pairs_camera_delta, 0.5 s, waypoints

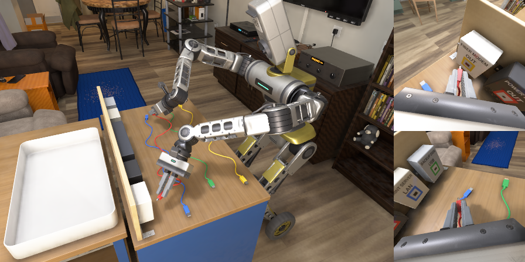R -212 -93 1247, -66 27 71, 54 -49 69, 11. L -113 201 849, -41 90 -15, -85 -32 42, 11. Base. Camera 1543, 1 -81 -59

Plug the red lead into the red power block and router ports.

R: position x=-23 y=+56 z=-83 rotation rx=+0.4 ry=-33.8 rz=-24.7 grip=-11 | L: position x=-16 y=-55 z=+68 rotation rx=-0.3 ry=+23.2 rz=+17.1 grip=-11 | base forward=+0 left=+0 turn_left=+0.0
